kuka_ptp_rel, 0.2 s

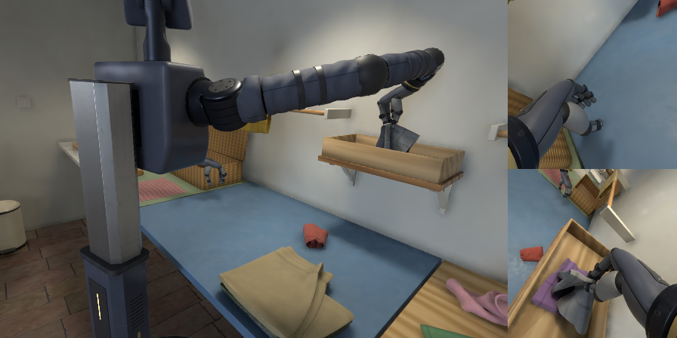R joints 121 60 -117 45 -46 89 96, 564 -532 464, 12 -10 -99, 41 91 -4, 0, tips 15 33 124, 21 47 124, 5 47 125, -13 47 122, -27 49 109. L joints 76 53 -114 100 38 -15 43, 531 185 108, 11 -10 -99, -75 65 -15, 36, tips 15 -21 125, 21 -73 125, 4 -72 125, -13 -73 122, -27 -75 109. Torso joints 817. Base. Camera -486 -649 556, 82 50 -27, 53 -84 5

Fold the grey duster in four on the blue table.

R: PTP_REL {A1 1.34, A2 -1.01, A3 -3.73, A4 2.21, A5 1.17, A6 -2.00, A7 1.42}
L: PTP_REL {A1 0.18, A2 0.02, A3 -0.11, A4 0.06, A5 0.14, A6 0.00, A7 -0.05}
